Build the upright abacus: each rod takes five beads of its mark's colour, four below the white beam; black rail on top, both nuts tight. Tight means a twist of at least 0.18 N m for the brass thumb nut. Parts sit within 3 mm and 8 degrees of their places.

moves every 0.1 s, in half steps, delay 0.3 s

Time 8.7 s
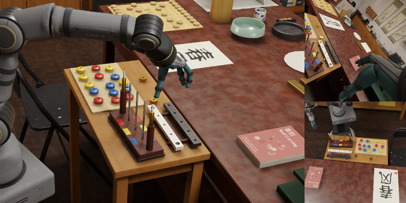C532 R521663524500600500573500568081t513490603i518589604m503590605e426623510

hold
B501504500
B505513500
B510526500
B515538500
B519549500
B522556500
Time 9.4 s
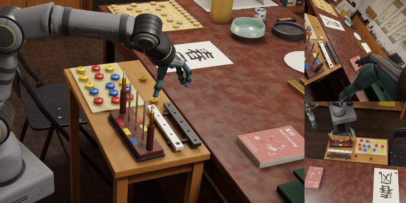C532 R520663527500600500573500568081t513490603i518589604m503590605e425623512

B524561500
B524562500
B524560500
B522555500
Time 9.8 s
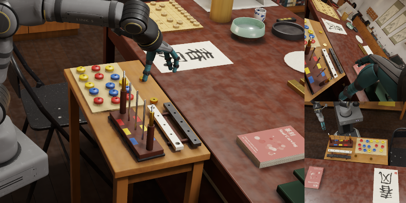C532 R512663547500600500573500568081t513490603i518589604m503590605e418623530

R503500499 B518546500
B513536500
B509523500
hold
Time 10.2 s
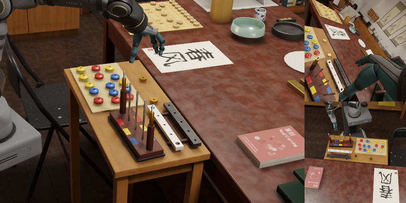C532 R502663571500600500573500568081t513490603i518589604m503590605e409623554

hold
hold
hold
hold
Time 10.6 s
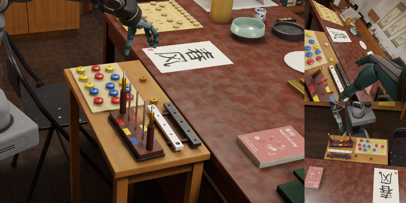C532 R499663580500600500573500568081t513490603i518589604m503590605e405623565

hold
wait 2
Ri501500500
Rm501500500
Ri502500500m502500500
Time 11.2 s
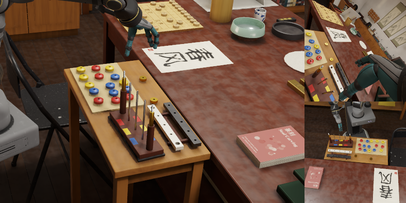C532 R500663579500600500573500568081t513490603i519589604m504590605e405623564

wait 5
R501500504
R504504518506496496500
R510510541513494492500
R513518570522490484500
R516524594530490478500
R514532610536494474500
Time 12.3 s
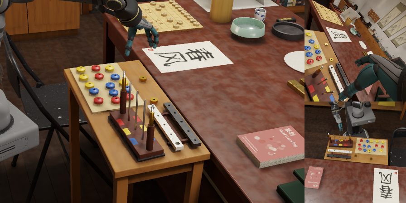C532 R500663580501600501573499568081t513490603i520589604m505590605e405623564

R512542616538502475500
R506556609535514478500
R495574593530528485500
R485588571522546497500
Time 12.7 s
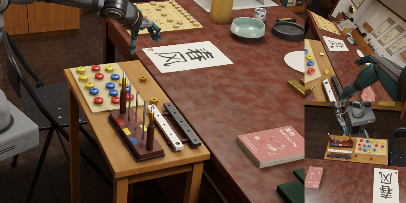C532 R503667595512598517568479570081t513490603i520589604m505590605e403622565

R479588552521566513500
R475576538525582527500
R468564527528590537500
R453562514526590542500
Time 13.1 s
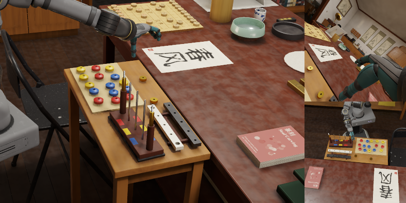C532 R503679613525591533574460554081t513490603i520589604m505590605e401622567

R438562503520584542500
R428562495512574540500
R425556490505562535500
R434548491501548530500
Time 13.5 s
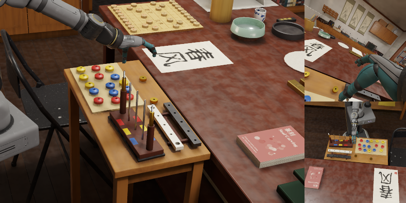C532 R496693618524591534597476497081t513490603i520589604m505590605e397621569

R448534491499534521500
R468520494500520513500
R487508496500510506500
hold
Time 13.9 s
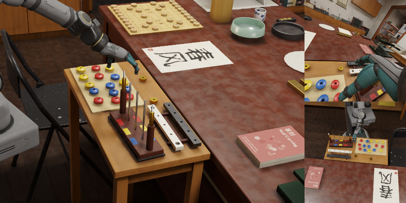C532 R484701617517594531593495464081t513490603i520589604m505590605e396621570

R502500501
hold
hold
hold
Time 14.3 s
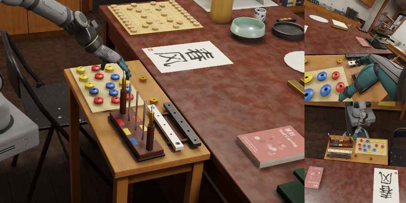C532 R480704616515594529589500455081t513490603i520589604m505590605e395621570

R498514499500508500500t500501500i500497501m500499500
R496530499500516500500t500506501i500491501m500493500
R494542498500526500500t500511501i500486501m500488500
R494544498500532500500t500515501i500488500m500488500
R494544498500536500500t500513500i500490500m500488500e531510533
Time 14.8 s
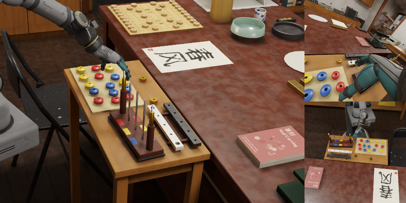C532 R480705616515594529588500453081t513490603i520587605m505589605e396621570

R494544498500536500500t500511500i500496500m500489500
R497548501498532499500t500505500i500496500m500495500
R500552500498526499500t500501500i500500499
R503554503t500508500i500496500m500497500
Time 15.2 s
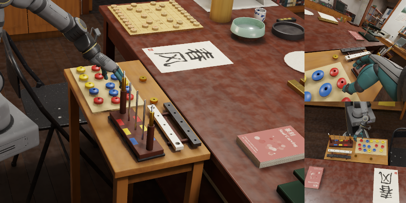C532 R479713616521594526577500437054t513506605i520572606m505574605e401623574

R505548504t500501500i500498500m500498500
R505532504502502501500t500506499i500496500m500496499
Rt500498500i500499500m500499500
hold
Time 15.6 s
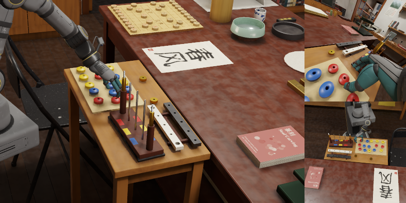C532 R479722616524595521568499426044t513512605i520569605m505569605e407626581

hold
hold
R503512503
R507522504
R510530508
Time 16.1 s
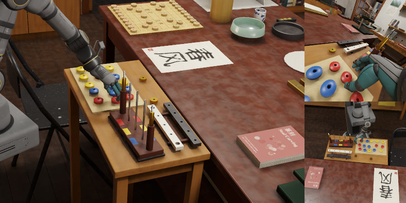C532 R479725616524594522567500426043t513511605i520567605m505567605e410627583

R510528508t500503500i500497500m500497500
R506522506t500505500i500495500m500495500
R501514503i500495500m500495500
Rt500504500i500495500m500495500
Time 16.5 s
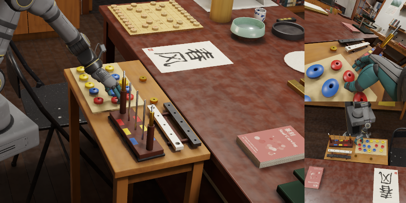C532 R480729617524595522567500426044t513511605i520567605m505567605e412628585

Rt500501500i500499500m500499500
Rt500505499i500498499m500497499
R503498499t500510498i500496499m500495499
R503482499t501511498i500495499m500495499
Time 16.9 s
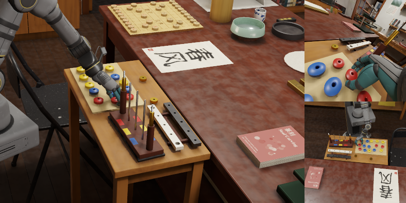C532 R481731618524594522567500426033t513516605i520561605m505562605e414630586

R503462497t501508499
R508440494i499495500m500496499
R518426489i499494499m500496499
R532410481499502502500t500506499m500497499
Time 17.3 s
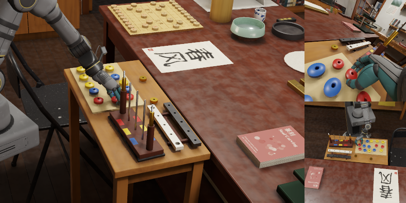C532 R481730618524595522567500426027t513520604i520560605m505559605e413630586

R543398472499506502500t500505499i499496499m500498500
R549392468500508500500t500504499i500498500m500499500
R550390462500510500500t500503499m500500501
R545394452498508499500t500502500i500498500
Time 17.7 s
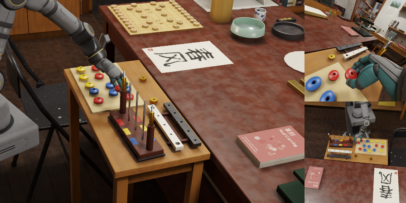C532 R484716615524595522567500426027t513520604i520559605m505558605e409626581

R538402437498508499500t500501500i499498500
R525416418500508500500m500500499
R513434403500510500500t501501500
R500458397500508500500i500499500
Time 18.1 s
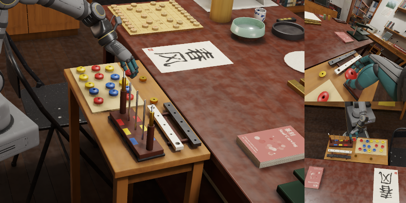C532 R493697608525595520563500422028t513519604i520560605m505559606e405624575

R491480405t501501500
R491504432t500501500
R494520460500502500500
R499522485
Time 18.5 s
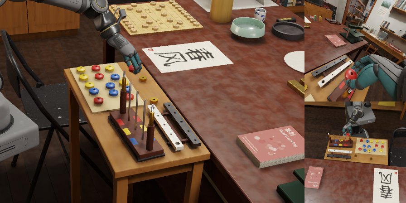C532 R494686591526595519559500419029t513518605i520560606m505559605e398621569

Rt500501500
hold
R500500500
hold
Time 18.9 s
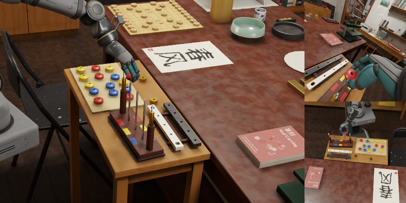C532 R493689584526595519558500419029t513518605i520560606m505559605e394621567

R500502500
R498508499
R499516497
R499522497
R501528498
R500540500
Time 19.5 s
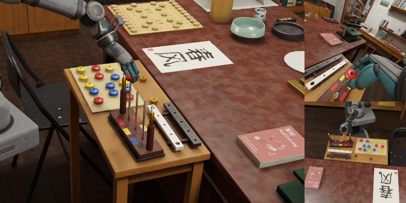C532 R493689584526595519558500419029t513518605i520560606m505559605e394621567

R500554500
R500570500
R500580500
R500586500
